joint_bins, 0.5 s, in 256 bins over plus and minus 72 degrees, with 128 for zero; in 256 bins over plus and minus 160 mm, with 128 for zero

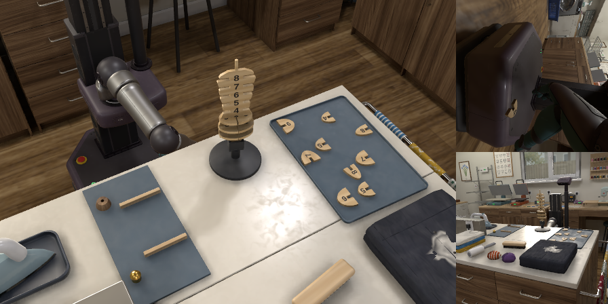R joints -7 100 37 91 135 -73 -23, 156 168 309, -75 17 -64, -23 -97 1, 96, tips 15 -12 123, 22 106 124, 4 106 125, -12 107 122, -28 103 103. Torso joints 372. Base. Camera 1468 -357 1950, -56 34 -75, 51 86 1

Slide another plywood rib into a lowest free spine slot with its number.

128 128 128 127 128 128 128 255 128 128 128 127 128 128 128 122 128 128 124 128 128 127 128 128 128 128 128
